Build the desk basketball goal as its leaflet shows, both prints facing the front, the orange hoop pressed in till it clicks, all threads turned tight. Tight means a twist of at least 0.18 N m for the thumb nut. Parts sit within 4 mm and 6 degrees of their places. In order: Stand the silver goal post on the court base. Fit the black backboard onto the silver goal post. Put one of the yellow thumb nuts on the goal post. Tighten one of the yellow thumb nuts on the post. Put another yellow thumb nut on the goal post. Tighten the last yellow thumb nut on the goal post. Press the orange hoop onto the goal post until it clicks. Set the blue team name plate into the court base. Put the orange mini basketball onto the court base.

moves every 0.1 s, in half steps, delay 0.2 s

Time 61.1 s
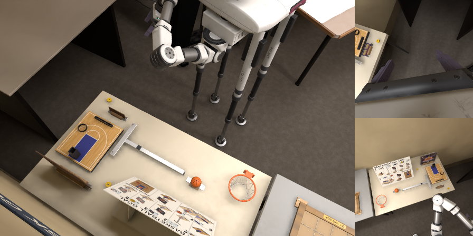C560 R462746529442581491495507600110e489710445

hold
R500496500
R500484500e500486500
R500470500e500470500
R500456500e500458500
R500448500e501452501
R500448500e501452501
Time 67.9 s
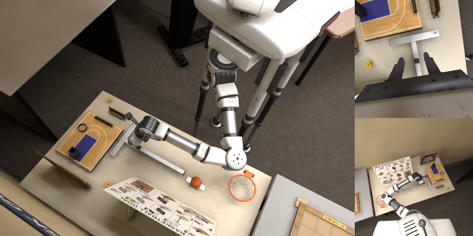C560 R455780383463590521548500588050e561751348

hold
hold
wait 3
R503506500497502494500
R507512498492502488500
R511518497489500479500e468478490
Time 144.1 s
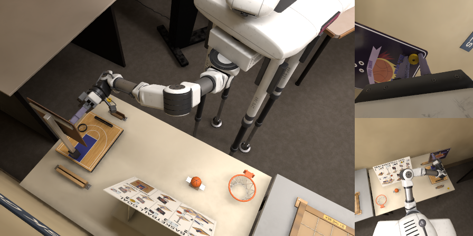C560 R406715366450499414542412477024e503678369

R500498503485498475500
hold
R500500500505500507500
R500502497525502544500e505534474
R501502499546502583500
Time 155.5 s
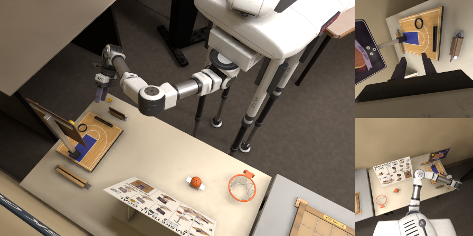C560 R414761422467573440526568569040e480698382

R501530531526472510500
R502530534524472509500
R502530534523470510500
R503530532522470509500
R501530531523470507500
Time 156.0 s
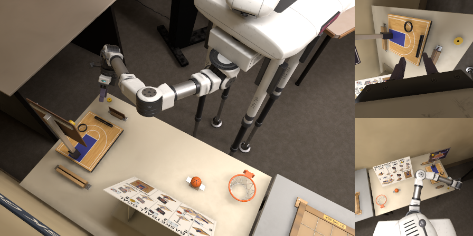C560 R415769430473583451500551586044e477703384

R501528531523468507500
R503528532522468506500
R503528532522468506500
R503530532521468503500
R503530532521468503500
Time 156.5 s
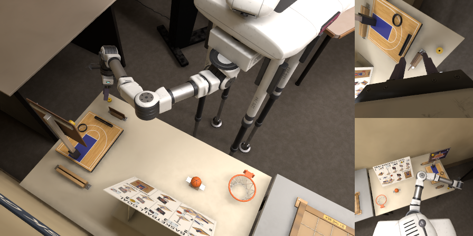C560 R416776439479590461471532590044e475712385

R502528534520466502500
R503528532519466503500
R503530532518466501500
R503528532518466501500
R502528534517464499500
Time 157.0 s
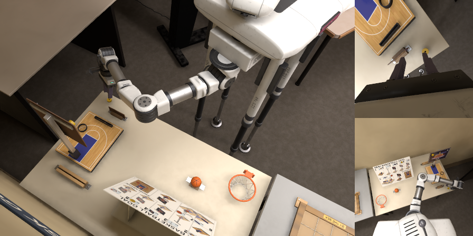C560 R416784448486595474444515581044e473721387

R503528532517464499500
R503526530515468498500
R501524528515472498500e500538508
R501518523513476498500
R501514517508482500500
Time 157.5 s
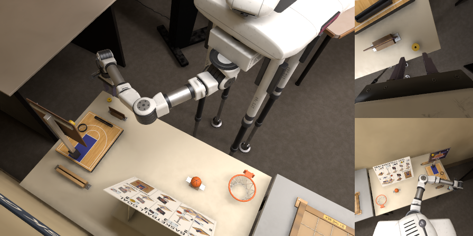C560 R417791456494599486421504561044e472729390

R500508508504490501500
hold
R500500500
hold
hold
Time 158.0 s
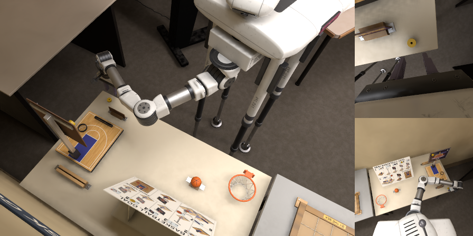C560 R417794460495600492414500550044e472734391

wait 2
R492512488506500497500
R485524475510500495500
R480534465511498494500
R482538467511498494500
R488540478
R497536492
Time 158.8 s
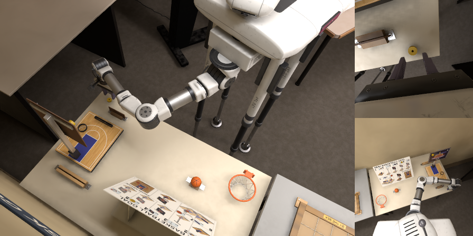C560 R414799455499600498413500550044e474737389

R500522500
hold
hold
R500500500
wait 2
R500500500501500499460
R500500500501500499460
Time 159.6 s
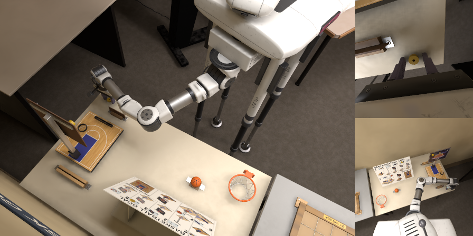C560 R413805453500600500413500550044e476741388

R500500500500500500460
R500500500
R500500500500500500464
hold
hold
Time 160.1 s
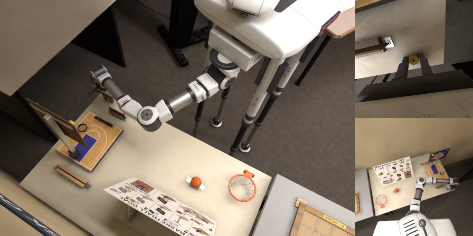C560 R413806453500600500413500550025e476741388

hold
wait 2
R500476500
R499450499499502501500
R492424488492502506500
R485414475483502509500
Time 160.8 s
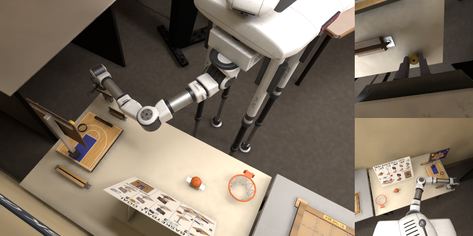C560 R413802453500600500413500550024e476740388

R476418464474500514500
R470432456468500517500
R467438453465500520500
R467438453465500520500
R468438452463500520500
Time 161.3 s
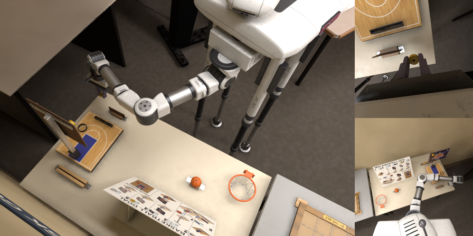C560 R407783445489597481414500550024e473726387

R468438452463500520500
R468436452465500520500
R468434452465500520500
R468434455465500520500
R468434455464500521500
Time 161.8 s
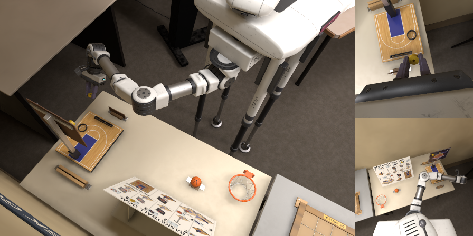C560 R399766432472583452414500550024e472711390

R468434455464500521500
R470434453464500519500
R470432456464500519500
R470432456465500520500
R470432456464500521500
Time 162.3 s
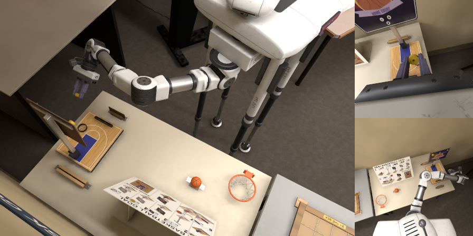C560 R391748420459557429414501550024e472700394

R470432456464500521500
R471432457465500520500
R473432459465500520500
R474436463467500518500
R476444467471500517500
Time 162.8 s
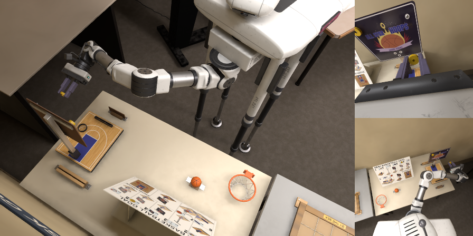C560 R383731409451524416414501550024e473692397

R483456474478500512500
R488468481483500509500
R492482490490500505500
R496494496
hold
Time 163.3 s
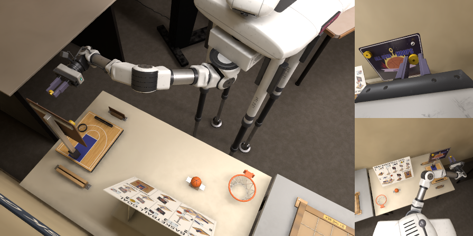C560 R378718401450500413413501550024e474688399

hold
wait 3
R494492486499500501500
R485486472
R480484460497502503500
R478484458
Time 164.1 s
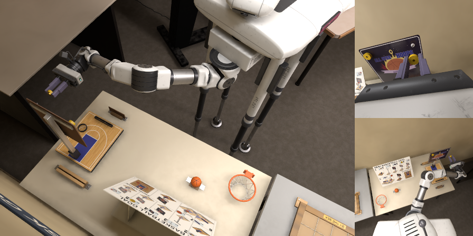C560 R377718401450499413413501550024e474688399

R480488463
R483494471
R488500481
R492500485
R494500489
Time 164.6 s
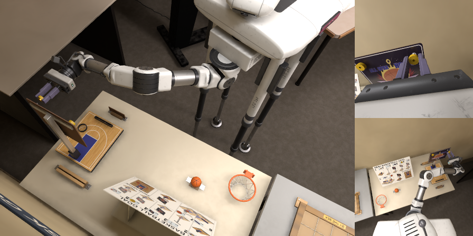C560 R372714391449497414414501551024e475688397

R494500489
R494500489
R494500489495500493500
R495500493477498460500
R497500500456498424500
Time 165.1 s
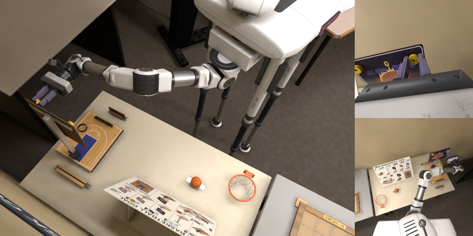C560 R370714388449497414414501551024e475689396

R500500503446498405500e502482515
R500498500445498401500e502494504
R499500499443498399500e500500500
R499500499443498399500e500500500
R500500500443498399500e500502497
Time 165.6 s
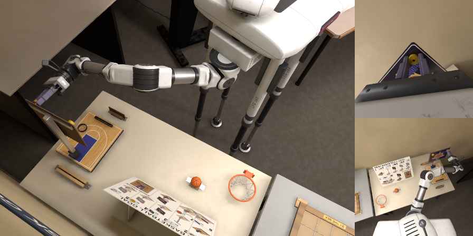C560 R369715387449497414436568536024e475686398

R500500500443498399500e501498501
R501500499443498399500e500498503
R500500500443498399500e500502500
R500500500445498401500e498504496
R500500497445498401500e499498501
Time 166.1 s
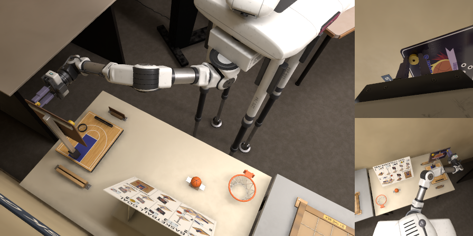C560 R369715387450498414518597487024e475686399

R500500497443498399500e499500501
R500500500443498399500e500502500
R500500500443498399500e500502500
R501500499443498399500e499500501
R501500499443498399500e499500501
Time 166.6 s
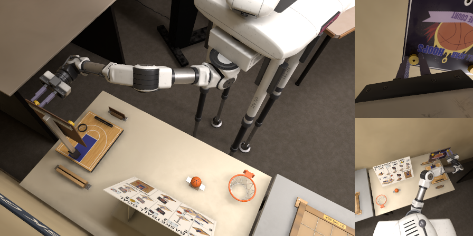C560 R369714386450498414582530452024e475686398

R500500500442498401500e499500501
R499500499442498401500e499502501
R499500499442496401500e500500503
R501500499442496401500e499496507
R500500500445498406500
